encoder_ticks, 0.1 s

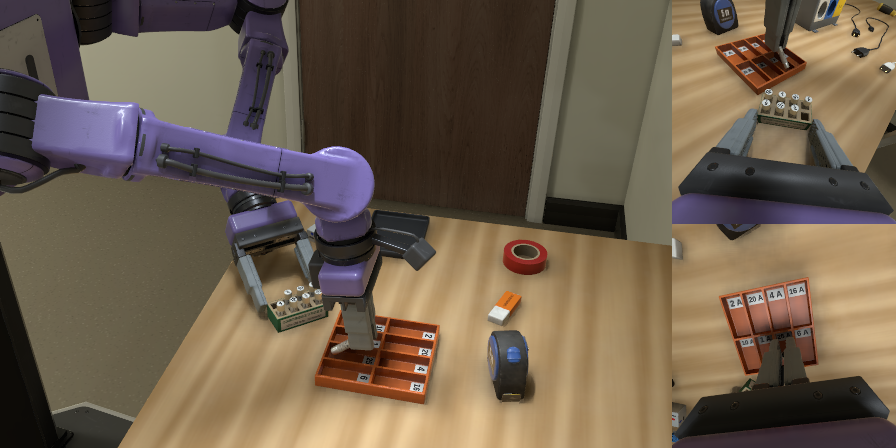R joints 106 -2 47 57 106 70 19, 627 -14 850, 14 2 -99, 14 -99 0, 9. L joints 78 55 69 124 -4 37 67, 491 62 821, 63 -55 -54, -66 -75 0, 72. Torso joints 699. Camera 877 -688 1486, -32 77 -55, 93 38 -1
3253,2029,2582,2694,3251,2845,2259,9,2940,2672,2830,3458,1999,2470,2807,72,699

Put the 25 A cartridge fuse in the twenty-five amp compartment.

3235,2021,2580,2671,3249,2841,2253,0,2940,2673,2830,3458,1999,2469,2807,62,699
